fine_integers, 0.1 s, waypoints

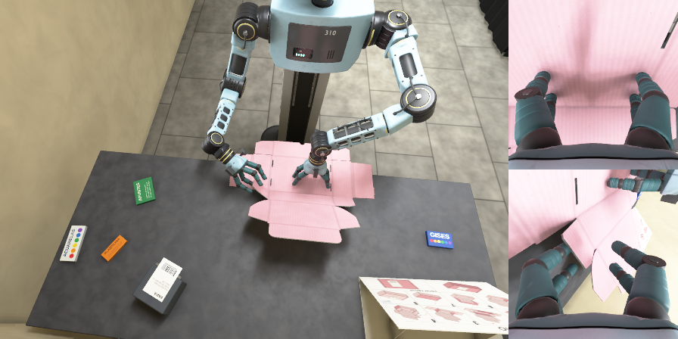R 501 -163 826, 44 77 -47, -13 57 81, 50, tips 19 -34 131, 19 33 131, -19 33 131, -19 -33 131. L 436 48 767, 13 0 -99, -1 100 0, 112, tips 18 66 131, 19 -67 131, -19 -66 131, -19 66 131. Base. Camera 961 -89 1807, -47 -8 -88, -12 99 -3
50078,-16343,82595,1370,23522,12727,5018,1864,-3370,13106,1857,3268,13093,-1857,3270,13093,-1857,-3277,13095,43591,4761,76655,-172,30094,40,11170,1820,6634,13090,1857,-6671,13076,-1857,-6599,13127,-1857,6612,13120,0,0,0

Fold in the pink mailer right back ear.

47916,-13958,84306,-468,24744,13502,4951,1870,-3306,13098,1857,3324,13104,-1857,3324,13104,-1857,-3326,13104,43527,4798,75833,-51,30021,286,10197,1759,6033,13347,1857,-6004,13347,-1857,-6592,13132,-1857,6606,13125,8,27,0
